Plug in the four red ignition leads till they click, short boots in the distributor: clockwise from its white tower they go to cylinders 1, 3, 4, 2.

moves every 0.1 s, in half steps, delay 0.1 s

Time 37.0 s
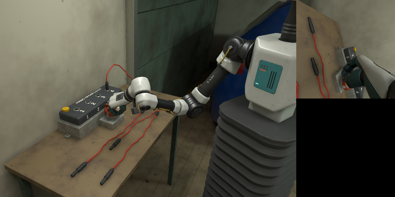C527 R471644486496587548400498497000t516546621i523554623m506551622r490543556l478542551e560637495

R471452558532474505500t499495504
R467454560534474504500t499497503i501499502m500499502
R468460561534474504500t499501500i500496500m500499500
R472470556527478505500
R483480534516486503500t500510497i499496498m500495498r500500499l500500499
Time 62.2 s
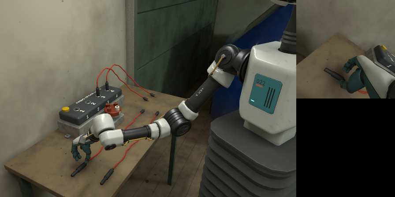C527 R438674437496600492411500546029t515525624i523569626m506569625r490540566l479539559e539635455

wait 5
R502510499
R500522500
R501530497
R501528497502500499500
R501524497
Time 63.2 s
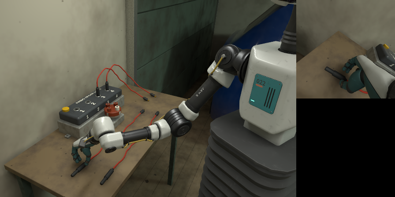C527 R437679437496600492411500546029t515525624i523569626m506569625r490540566l479539559e539635453

R502516499
R502506499
hold
R504500499m500501500
Rt500505500i500493499m500496500
hold
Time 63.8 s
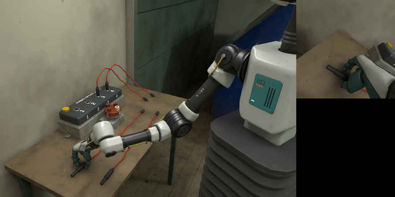C527 R437682437496600493411500546029t515525624i523569626m506568625r490540566l479539559e539635453

hold
Rt500504500i500496500m500496500
Rt500504500i500497500m500496500
Ri500496500m500496500
Rt500499500i500501500m500496501
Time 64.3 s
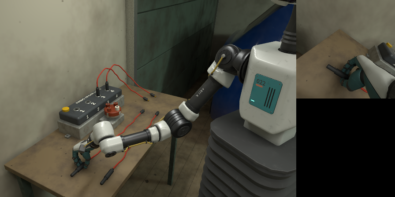C527 R437682437496600493411500546016t515531624i523561625m506563625r490540566l479539559e539635453

Rm500496501
Rt501506498i500497499m500499499
Rt502516496i499493498m500497498r500500498l500500498
Rt502523493i499489497m499493496r500500497
Rt502522492m499491496l501500497
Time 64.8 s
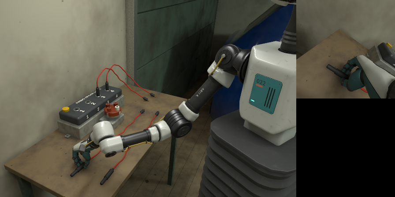C527 R437682437496600493411500546013t515533624i524561625m507561625r490540565l479539558e539635453

Rt502520493i498489496r500500497
Rr500500497l501501498
Rl500500498
Rr500500497l500500498
hold
Rr500501497l500501498
R504494499
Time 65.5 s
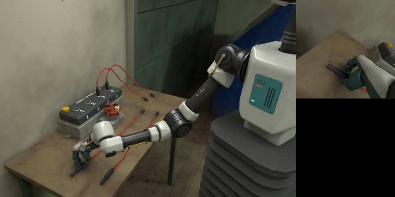C527 R437682437496600492411500546012t515533624i524560625m506561625r490540560l479540554e539635453

R504484499
R503464501i498489496r500501498l500501498
R501442508502498499500
R498430518509496496500
R495426532521492492500r499502499
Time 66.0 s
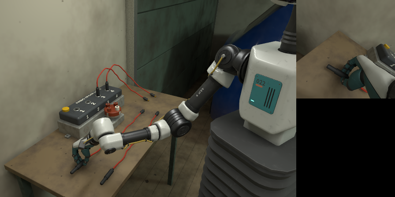C527 R437677438496600493411500546012t515533624i523560625m506561625r490541557l478541551e539635454

R493424543529490487500
R491428550535488485500
R490430553537486484500
R491432555537486484500
R492432557536488487500
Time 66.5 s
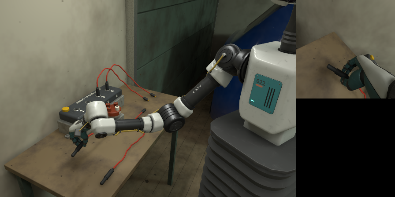C527 R435660449506598517407499537012t515533624i523560625m506561625r490543556l478541551e531629455

R494434558536488488500
R493436560537486490500
R492436563537486490500
R491438566537488490500
R491440567538488492500
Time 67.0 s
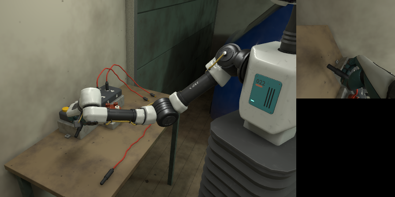C527 R433644465512588547403499526012t515533624i523560625m506561625r490543556l478541551e525623456

R493446571538488492500
R494454575538486492500
R493462578538486492500
R491470578538488494500
R492478576539488496500
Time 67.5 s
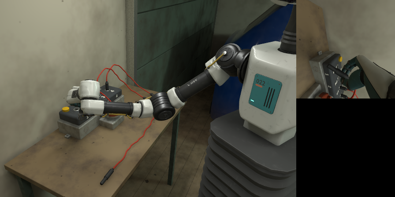C527 R430631486511565575401500514012t515533624i523560625m506561625r490543556l478541551e522620465

R492486576540488498500
R494494575538486498500
R494500575538486498500
R494504575538486498500
R494508575538488498500
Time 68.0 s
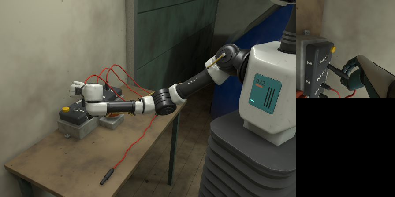C527 R427628504503540592400499504012t515533624i523560625m506561625r490543556l478541551e526621474

R495512570534488500500
R496514562530490499500
R496516553523492500500
R499520541515494499500
R501518530509496501500
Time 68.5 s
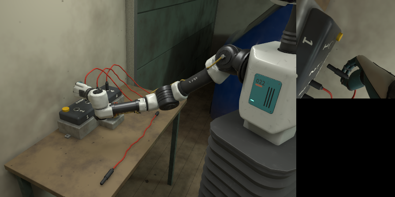C527 R424631521495513599400500495012t515533624i523560625m506561625r490543556l478541551e529621484

R501514519t501519493i499488496
R501508508503498501500
hold
hold
hold
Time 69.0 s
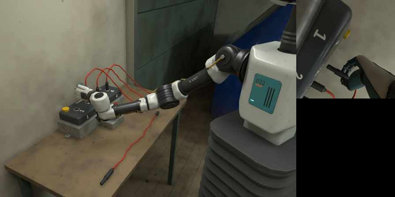C527 R424635526493509599400500493012t514533624i524560625m506561625r490543556l478541551e530621485

hold
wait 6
R504498499503500501500
R504500500503500503500
R506504500504500505500
R506506500505500507500
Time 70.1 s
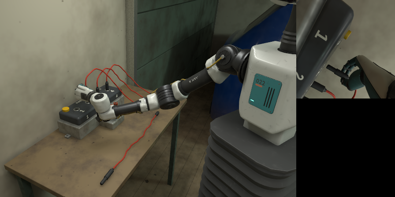C527 R424636526493508599400499493012t514533624i524560625m506561625r490543556l478541551e530621485

R504510499
R504510499
R504510499
R504508500
R502504499
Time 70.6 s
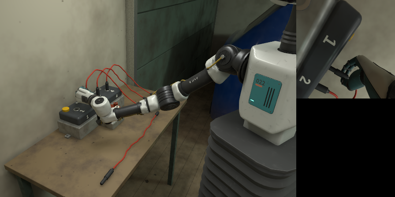C527 R424639526493506600400497493012t514533624i524560625m506561625r490543556l478541551e530622484

Rt503520493
R504496499
hold
hold
R504502499t504525490i497486494m500489494
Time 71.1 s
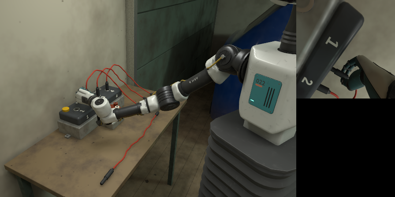C527 R424640526493506600400497493012t514533624i524560625m506561625r490543556l478541551e530622483

R504508499t506540479i495478490m499481490r500500501l500500501
R504514499t508547470i495473486m498477486
R506516500t508548470
R508520499t509549469m499477487r500500499l501500499
R506518500i495472486
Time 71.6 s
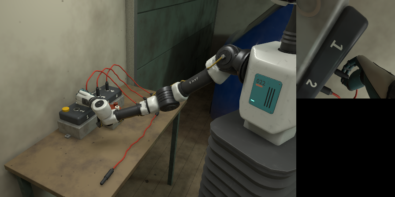C527 R424643526493506600400496493011t514534624i523559625m507560624r490543557l478541552e529622482

R506520500i496472486
R508524499
R508528499
R509532501t511548469i496474487
R509538501
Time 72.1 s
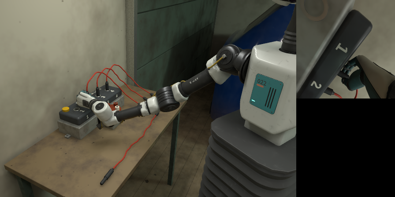C527 R425645526492505600400495493011t512535623i523560625m507560625r490543556l478541551e529622481

R508530499
R508522499
R510522498
hold
hold
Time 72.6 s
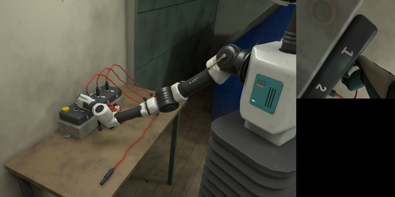C527 R424647526492505600400495492011t511535623i524560625m507561625r490543556l478541551e528622480

R506514500
R504504499
R502496499
R502490499
hold
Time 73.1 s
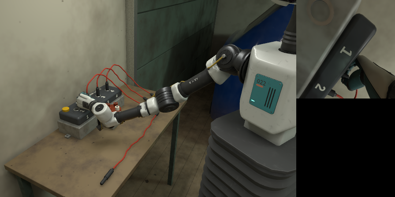C527 R424647526492506600400496493011t513534624i525559625m507560625r490543556l478541551e528622480

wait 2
Rt504528488i497486495m498487494
Rt499500500i500499500m500499500
Rt500498500i500502500m500502500
Rt500496500i500504500m501504500
R504494499t500490499i500510499m500510499r500499502l500499501
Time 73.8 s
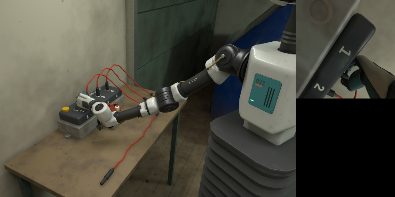C527 R424646526493506600400497493017t513531624i525562625m508563625r490543556l478541551e529622480

Rt501490500i499510500m499510500r500497503l500498505
Rt501494500i499506500m499505500r500498506
Rr500499504
Rt501501500i499499500r500500503
Rr500500502l501500502
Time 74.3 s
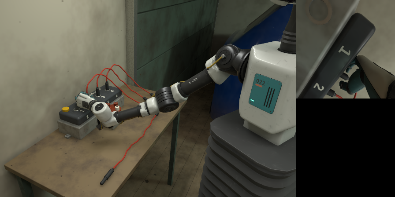C527 R424646526493506600400497493032t514523624i524570625m507570625r490540562l478539556e529622480

R503496497r500500502
Rr500500502
R505494485r500500502l500500502
R507490467r500500502
R512490448496502500500r500500502l500500502
R519492437488504502500
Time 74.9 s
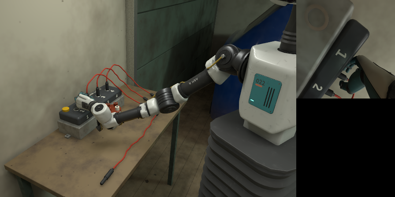C527 R424646522493506600400497493032t515523624i524570625m507570625r490540565l478539559e529623479

R526496432478506504500r500500501
R532504428468508506500
R538508426462508506500
R539510423458508507500
R538510426458510507500t500502500i500499500m499499500
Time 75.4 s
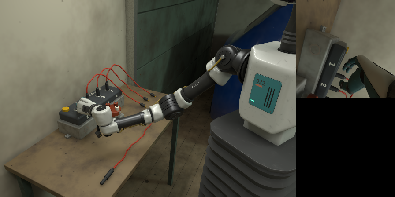C527 R432648505497530595400492499032t515523624i524570625m507570625r490540566l478539560e534629476

R538510426460510507500t501512498i499494499m499495499r500500498l501500498
R540510425460510507500t501504500i500498500m500498500r500501500l501500500
R541512422460510507500t501513497i499493498m500493498r500500498l501500498
R542514420459510505500t500494501i501503501m500502501r500500501l500500501
R542512420459508505500
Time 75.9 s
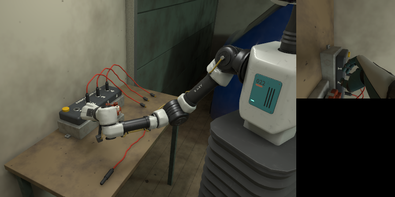C527 R441653485501561579401488511017t516533622i523564624m506565624r490540565l479539558e539633471

R542512420460508507500t499491502
R542514420460510507500
R544516419460510507500
R544516419460510507500
R544514424460508507500
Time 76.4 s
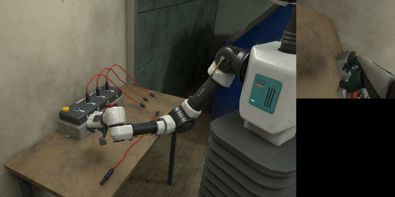C527 R452658464502585553403489522030t515524624i524569626m506569625r490540566l479539559e545638465

R539512428457508506500
R538514432457508506500
R536514433459510505500
R537514435460510507500
R537514435460510507500
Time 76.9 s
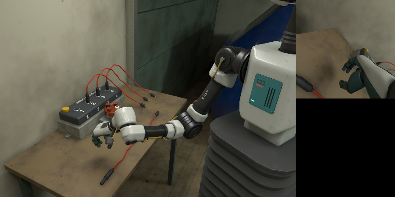C527 R461663445501598520406494533030t515524624i524569626m506569625r490540566l479539559e552642460

R536520437462508506500
R531524446465506505500
R522528457476504505500
R516534468488502502500
R510534477
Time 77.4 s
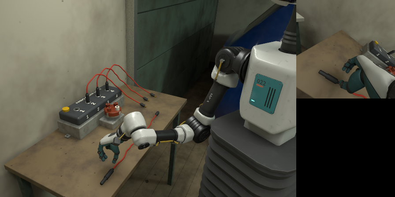C527 R468669431496600493408500539030t515524624i524569626m506569625r490540566l479539559e562645458

R504526488
R500514496
hold
hold
hold
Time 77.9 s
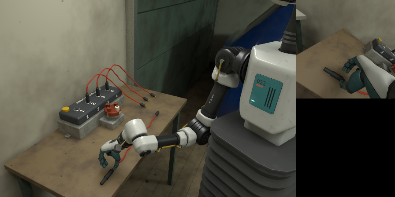C527 R469675429497600492408500539030t515524624i524569626m506569625r490540566l479539560e564646455

hold
hold
hold
R501498497
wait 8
R501508497
R500520496
R500530496
R500530496498500501500
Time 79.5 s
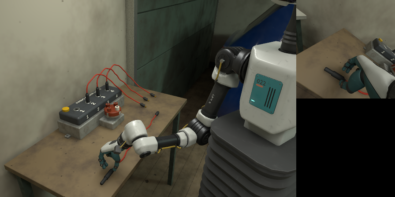C527 R469677429497600492408500539030t515524624i524569626m506569625r490540566l479539559e565646455

R501524497
R501516497
hold
R501502497
hold
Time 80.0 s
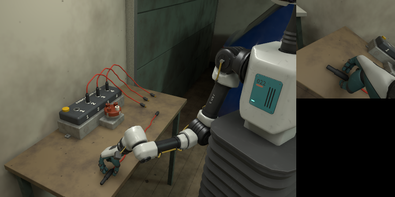C527 R468682428496600492408500539029t515524624i524569626m506569625r490540566l479539559e566647455

Rt500506500i500494500m500496500
hold
Ri500493500
Rt500504500i500493500m500496501
Rt500504500i500494500m500496501
Rt500499500i500497499
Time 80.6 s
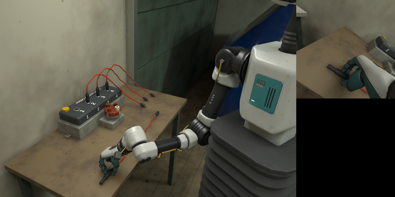C527 R468682428496600492408499539017t515530625i524561626m506564625r490540566l479539560e566647455

R504500499i499499499m500495500
Rm500495500
Rm500495500
Rm500495500
Rt501506499i500498499m500499499
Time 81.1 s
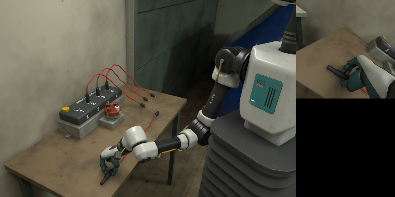C527 R468682428496600492408499539016t515528625i524560625m506559625r490540566l479539559e566647455

Rt501515496i499494498m500496497r500500498l500500498
Rt502522493i499491497m500493496r500500497l501500497
Rt502522493i498490497m499491496
Rm499490496r500500497l501501497
Ri498489496r500500497
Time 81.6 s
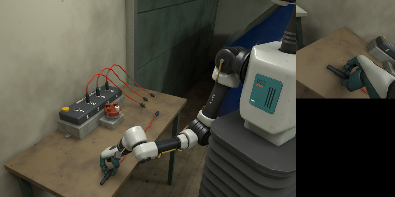C527 R468682428496600492408500539013t515531624i524559625m507559625r490540563l479539557e566647455

Rl500500498
Rr500500497l500500498
hold
R502498499i498490496r500501497l500501498
R502488499
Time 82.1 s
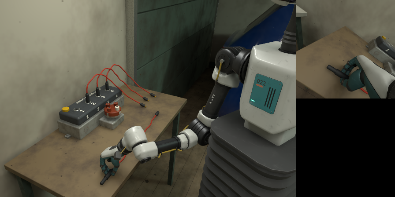C527 R468682428496600492408500539012t515531624i524558625m506558625r490540559l479540553e566647455

R503474501
R497452503502500499500r500501499l500501498
R491436510506498498500
R481424522517492494500
R474426533529486491500r499501499
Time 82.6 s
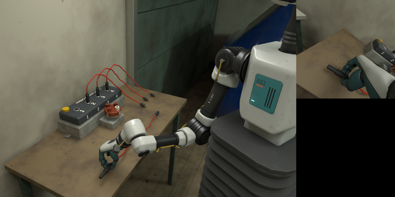C527 R467673430497600494408500538012t515531624i524558625m506558625r490542557l478542551e563646455

R468428540534484489500
R465432543536482488500
R464432546536482488500
R465432548537482490500
R465434550538484492500
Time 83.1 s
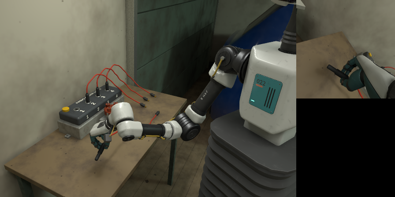C527 R459656441505597523403500524012t515531624i524558625m506558625r490542556l478542551e549641455

R464436552538484494500
R460436554539484496500
R461438555537482497500
R460440558537482497500
R461444560538482498500
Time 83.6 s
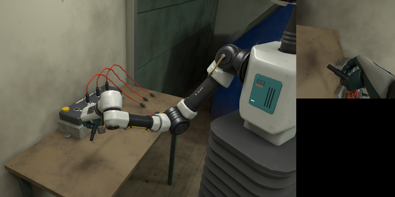C527 R449641456504584553400499510012t515531624i523558625m506558625r490542556l478542551e537634456

R458450563538482498500
R457458566538484498500
R457466566539484500500
R458474565539482502500
R460484564538482505500
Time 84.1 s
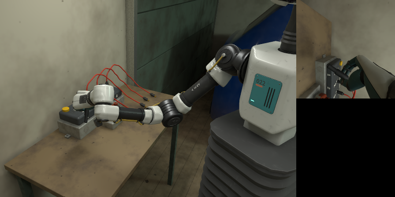C527 R437630473496563578400499495012t515531624i523558625m506558625r490542556l478542551e531629462

R461490566537482507500
R459498567537482507500
R460504564537482507500
R458508565537484507500
R462510564536484505500t501520493r500501499
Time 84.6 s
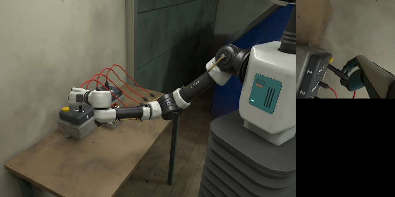C527 R425629490480534592402498480012t515531624i523558625m506558625r490542556l478542551e531627473

R465512560533484507500
R470516552527486505500
R475518542519490504500
R480520531512494504500
R489516521506496504500
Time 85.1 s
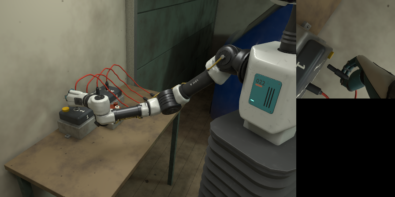C527 R416633504470512595405500469012t515531624i523559625m506558625r490543556l478542551e531625480

R494512513
R500504506502498499500
hold
R504496499
hold
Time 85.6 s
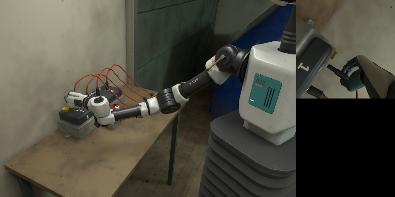C527 R414635506468509594405500468012t515531624i523559625m506558625r490543556l478542551e531624480

hold
hold
hold
R504494500
hold
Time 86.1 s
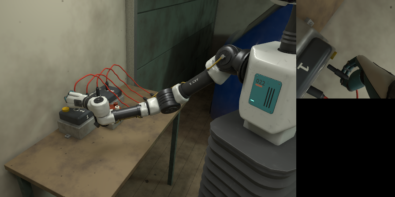C527 R414635506468509594405500468012t515531624i523559625m506558625r490543556l478542551e531624480

hold
hold
Rt500520493
hold
hold
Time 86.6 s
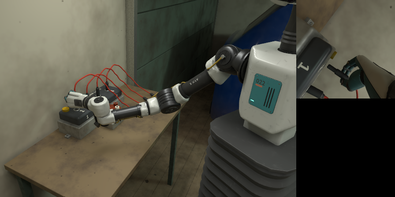C527 R414635506468509594405500468012t515531624i523558625m506558625r490543556l478542551e531624481

hold
hold
R503500497502500499500
R500506496505500496500
R500512496
R501512497
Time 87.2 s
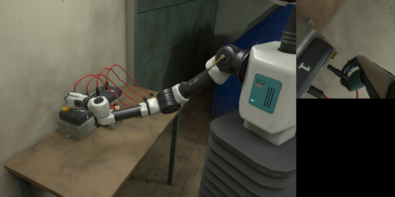C527 R414636506468508594405502468012t515531624i523558625m506558625r490543556l478542551e530624480

R504514499
R504512499
hold
hold
hold
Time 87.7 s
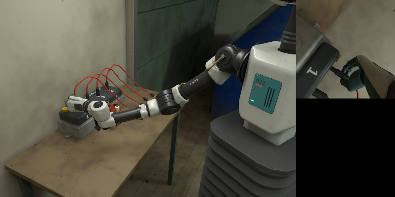C527 R414640506468508594405503468012t515531624i523558625m506558625r490543556l478542551e530624478

R502496499
R502502499t503533486i497483493m499485492r500500501l500500501
R504508499t506547472i495475487m499477486
R506514498t507548471i495474487
R506516500t507549470i495473487m499475485
